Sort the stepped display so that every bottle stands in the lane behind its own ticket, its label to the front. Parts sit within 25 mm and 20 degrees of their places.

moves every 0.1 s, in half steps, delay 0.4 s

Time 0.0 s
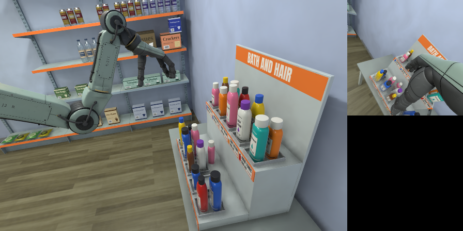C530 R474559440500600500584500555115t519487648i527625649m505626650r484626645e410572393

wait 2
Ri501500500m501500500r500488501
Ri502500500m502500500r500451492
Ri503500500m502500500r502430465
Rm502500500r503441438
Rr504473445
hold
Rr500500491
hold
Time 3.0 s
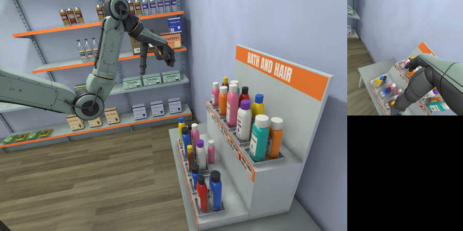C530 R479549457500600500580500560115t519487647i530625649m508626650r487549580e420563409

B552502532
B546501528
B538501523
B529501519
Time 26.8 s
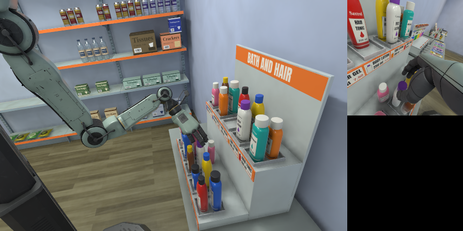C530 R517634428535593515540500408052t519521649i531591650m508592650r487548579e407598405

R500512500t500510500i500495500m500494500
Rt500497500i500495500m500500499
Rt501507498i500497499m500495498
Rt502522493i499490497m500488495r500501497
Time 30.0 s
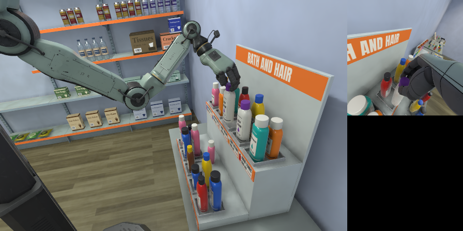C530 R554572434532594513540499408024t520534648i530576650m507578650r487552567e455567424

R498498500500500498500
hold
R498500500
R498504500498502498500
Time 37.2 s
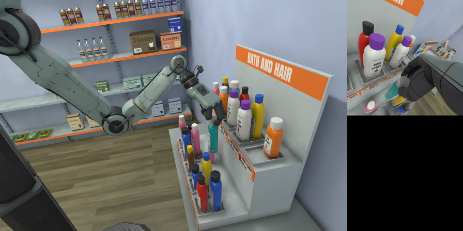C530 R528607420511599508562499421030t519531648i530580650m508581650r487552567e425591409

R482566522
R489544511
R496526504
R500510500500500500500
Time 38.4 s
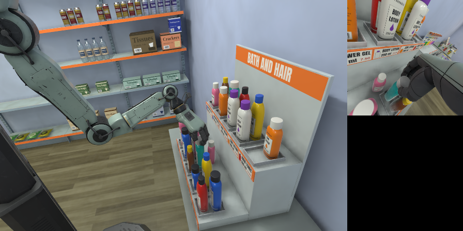C530 R516636428511599507562499421030t519531648i530580650m508581650r487552567e412596407

R504510500
R502502500
hold
hold
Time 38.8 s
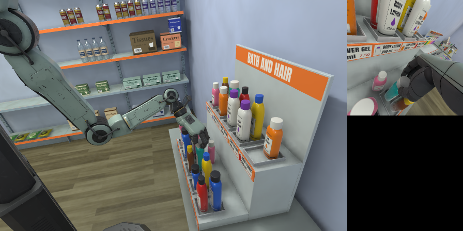C530 R516641428511599507562499421030t519531648i530580650m508581650r487552567e412596407

Rt501516496i499492498m500492497
R500500502t501500500i500499500m500499500
Rt500499500i500501500m500501500
R500498500
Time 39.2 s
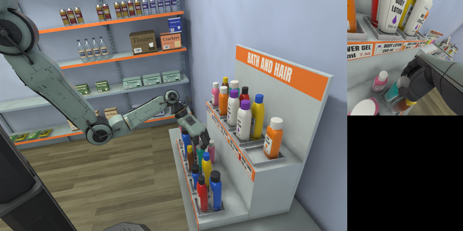C530 R517642428511599507562499421031t519531648i530580650m508581650r487552567e412596407

R500488500t500500499i500501500m500501500
R500476498i500501500m500501500
R497460488502504498500t500496500i500505500m500505500r500500501
R491450469502510498500t500492501i500508500m500509500r500498506
R486448442502516498500t500491501i500509500m500509500
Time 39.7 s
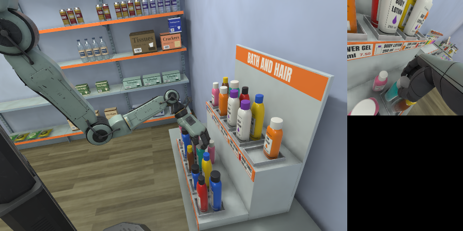C530 R517641428511599507562499421035t519528648i531582650m508583650r487552567e412596407

R482452420502524496500m500505500r500499506
R483466406503528494500r500499506
R486482400503528494500r500499506
R488496396503528494500
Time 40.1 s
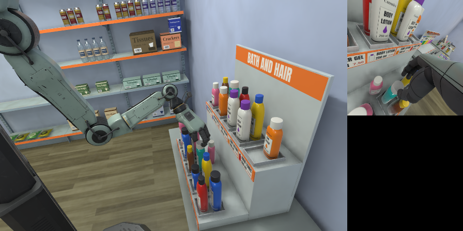C530 R515631421513599508556499417050t519522648i531590650m508591650r487550572e411596405

R490504395501528494500
R490510397501526494500r500500501
R492514401501526494500t500501500
R495516413501524494500
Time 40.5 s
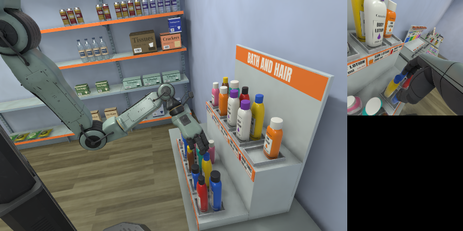C530 R513626400519598508537500407055t519519649i531592650m508593650r487549579e408598400

R495518433500518496500
R498520462500510498500
R500518484
R498512496498502500500
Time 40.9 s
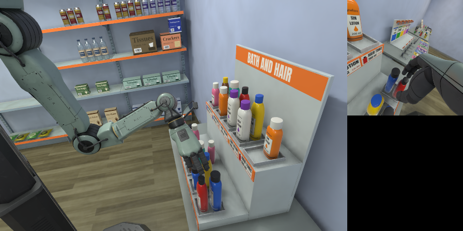C530 R511628378525597505519500402054t519519649i531593650m508593650r487549579e405598396

hold
R500500502
hold
hold
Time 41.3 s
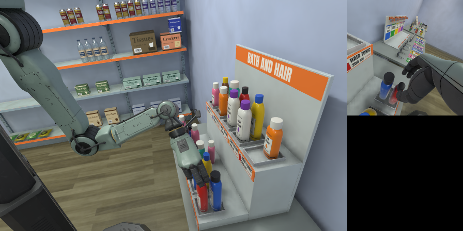C530 R511632372526597504514501401054t519520649i531593650m508593650r487549580e404599395

hold
hold
R500502500
hold
R500500500
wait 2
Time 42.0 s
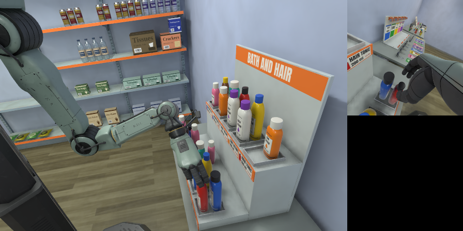C530 R511632373526597504514500401054t519520649i531593650m508593650r487549580e404599395

R500510502t500503500i500496500m500496500
R500520502t500507500i500492500m500493500
R500522500t500510500i500490500m500490500
R500520500t500511500i500489500m500489500
R500520500t500510500i500489500m500489500
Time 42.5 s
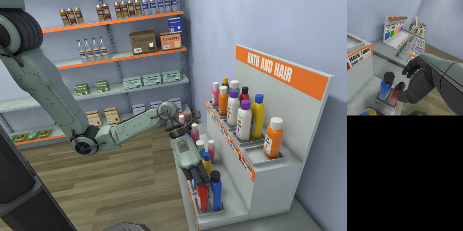C530 R511633373526597504514500401053t519520649i531592650m508592650r487549580e404599395

R500516500t500510500i500489500m500489500
R500510500t500510500i500494500m500494500
R500506500t500506500i500494499m500499499
Rt501511496i499493497m500493496r500500499
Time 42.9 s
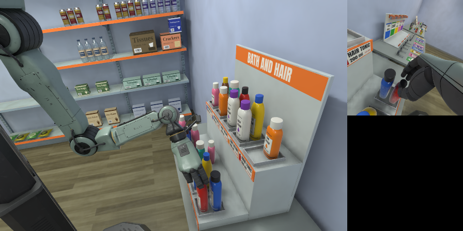C530 R511638373526597504514500401027t519532649i531578650m508579650r487549580e403599395

Rt503524491i497486495m499486494r500500496
Rt504534485i497482493m499482492
Rr500500496
Rt504535485i497481493m499482492r500500497
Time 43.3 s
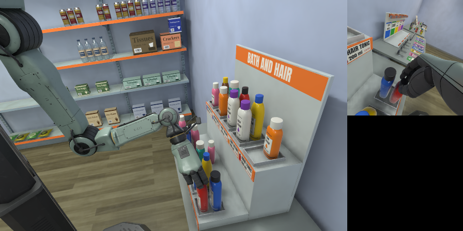C530 R511639373526597504514500401018t519537649i531573650m508575650r487549579e403599395

Rm499481492r500500497
Rr500501497
R500494500
R500482500t505534486r500501497
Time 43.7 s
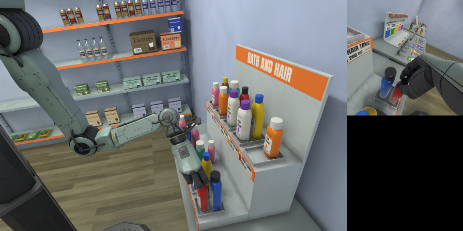C530 R511639373526597504514500401015t519538648i532572650m508574649r487549574e403599395

R498456498
R495434493t505533487i496483493m500482492r500501497
R494414483498500502500t504532487
R495402473498498502500
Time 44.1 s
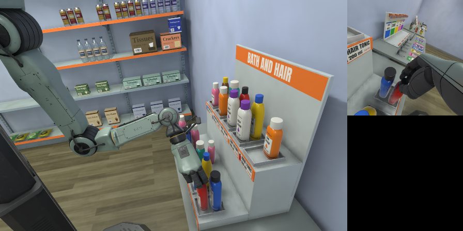C530 R511638373526597504514500401015t519538648i532571650m507573650r487550571e403599395

R499398466498498504500t504531488i496483494m500483492r500501499
R506398460
R516398463498498504500
R525402468t504530488
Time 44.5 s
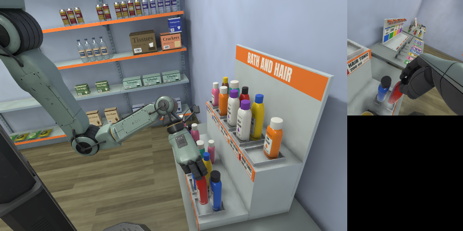C530 R510620369525597503515499401015t519538648i532571650m507573650r487551568e407598394

R542410480i496484494m499484493
R561418494498500500500t504529489
R577430510498500498500i497484494
R586438523
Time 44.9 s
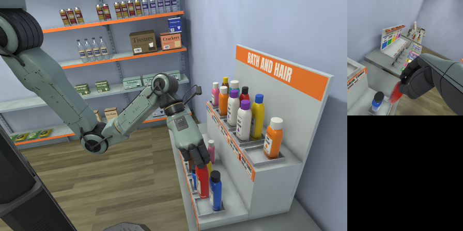C530 R513598361523597502516498401015t519538648i532571650m508574650r487552568e421594392

R587446533500500498500
R587448539500500496500
R588452543
R588458543502502498500
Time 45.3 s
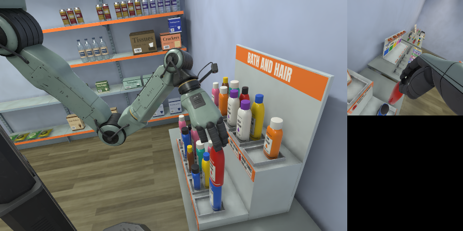C530 R529583363523597502516498401015t519538648i532571650m508573650r487552568e441584393

R586470543502502500500
R580484540
R563496532
R544502522500502498500
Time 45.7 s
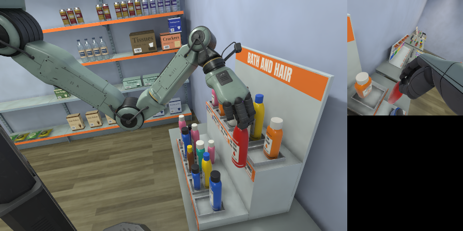C530 R549572372524597502515498401015t519538648i532571650m508574650r487552568e458571397

R521508512
R506514505
R498510500
hold
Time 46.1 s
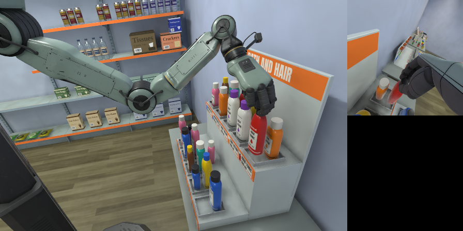C530 R563571379523597502514499401015t519538648i532571650m508574650r487552568e467560401

hold
hold
Rt505528490
hold
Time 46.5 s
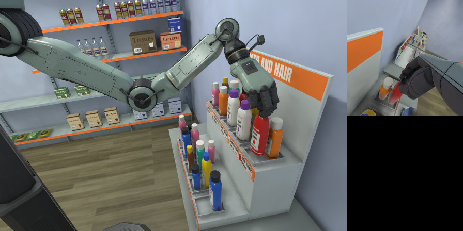C530 R564573380524597502514499401015t519538648i532571650m508574650r487552568e467560402

hold
R498500500
hold
R498498500
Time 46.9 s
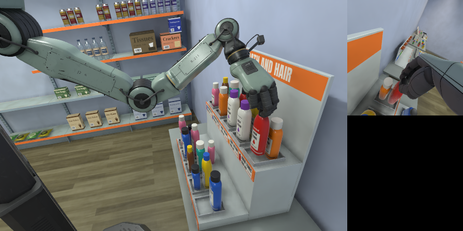C530 R564573380524597502514499401015t520538648i532571650m508573650r487552568e467560401

hold
hold
R500504500498500500500
R500510500496500502500
R500518502496500502500
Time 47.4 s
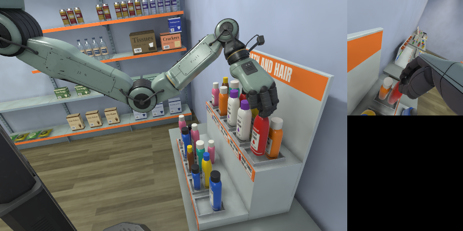C530 R564573380524597502514499401015t520538648i532571650m508573650r487552568e466560401

R500524502
R494524499
R490516499
R492506499
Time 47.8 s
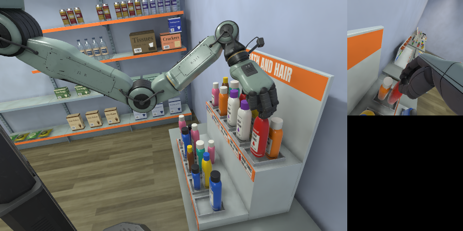C530 R564576380523597500514496401015t520538648i532571650m508573650r487552568e466561402

R496504500t503529489m500486493
hold
hold
Rt501515496i498492497m499492497
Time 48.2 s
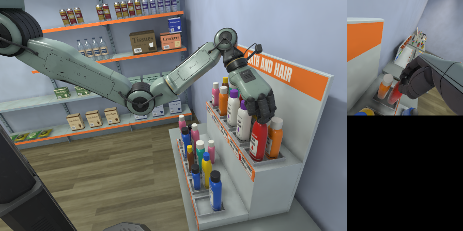C530 R563579380524597500514496401015t520538648i532571650m508573650r487552568e464563402

R500502500t499500500i499500500m499500500
Rt500499500i500501500
R500500500m500501500
R500492500t500500499i500501500
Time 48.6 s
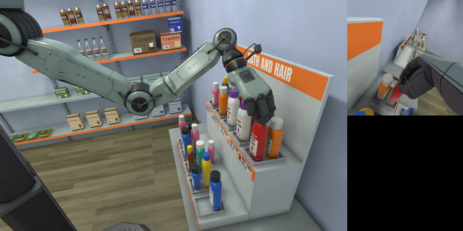C530 R563579380524597500514496401016t520538648i532571650m509573650r487552568e464564402

R500482500t500500499m500501500
R490478497t500496500i500505500m500505500r500500501
R474482495t500492500i500511499m500509499r500498505
R450500497500500498500t499490500i499513499m500510499r500497508
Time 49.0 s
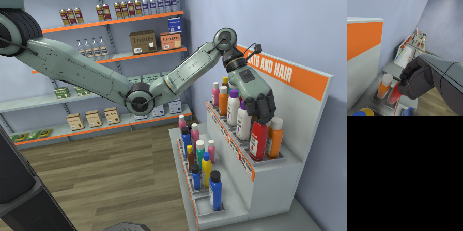C530 R563579380523597500514496401020t520535649i532574651m508575650r487552568e464563402

R431520505t499492501m500509500r500497508
R427538523t499496500r500499506
R430552541t500499500r500500504
R435560552502500500500
